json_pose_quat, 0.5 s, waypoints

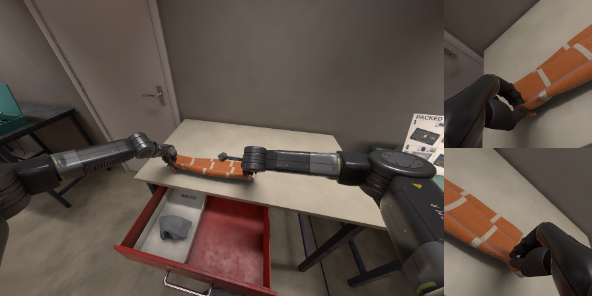R 532 -111 217, 5 -1 -100, 98 -20 5, 0, tips 15 40 125, 21 53 126, 1 51 125, -12 47 122, -28 49 109. L 607 234 207, 4 -1 -100, -98 20 -4, 2, tips 18 -43 123, 22 -61 124, 8 -59 128, -12 -53 122, -28 -56 109. Base. Camera 96 -1 712, 78 -1 -63, -2 -100 0
{"right": {"position": [0.532, -0.111, 0.217], "rotation": [0.018, 0.774, 0.633, 0.016], "gripper": 0.000, "thumb": [0.015, 0.040, 0.125], "index": [0.021, 0.053, 0.126], "middle": [0.001, 0.051, 0.125], "ring": [-0.012, 0.047, 0.122], "little": [-0.028, 0.049, 0.109]}, "left": {"position": [0.607, 0.234, 0.207], "rotation": [0.012, -0.632, 0.775, -0.014], "gripper": 0.002, "thumb": [0.018, -0.043, 0.123], "index": [0.022, -0.061, 0.124], "middle": [0.008, -0.059, 0.128], "ring": [-0.012, -0.053, 0.122], "little": [-0.028, -0.056, 0.109]}, "base": [0.000, 0.000, 0.000]}

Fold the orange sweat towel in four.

{"right": {"position": [0.488, -0.100, 0.167], "rotation": [-0.001, 0.783, 0.622, 0.002], "thumb": [0.022, 0.084, 0.099], "index": [0.019, 0.026, 0.113], "middle": [0.005, 0.038, 0.119]}, "left": {"position": [0.569, 0.242, 0.166], "rotation": [-0.003, -0.622, 0.783, 0.001], "gripper": 0.000, "thumb": [0.021, -0.079, 0.101], "index": [0.020, -0.043, 0.117], "middle": [0.005, -0.042, 0.119]}, "base": [0.000, 0.000, 0.001]}
